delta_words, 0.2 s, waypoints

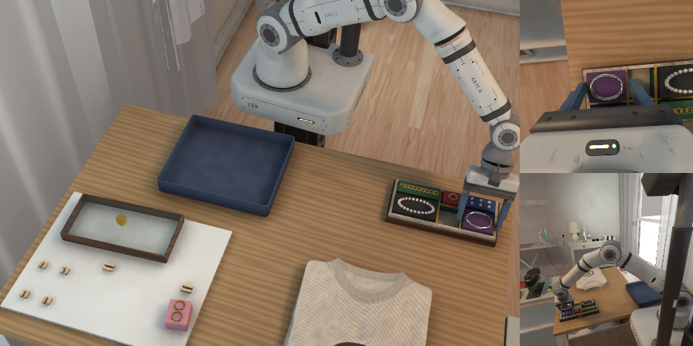R 518 1204 917, -11 93 -36, -96 0 29, 78. Base. Camera 1248, 0 75 66, 100 0 0

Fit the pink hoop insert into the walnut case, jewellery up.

R right 1 up 17 away 7 open 9 B500500500
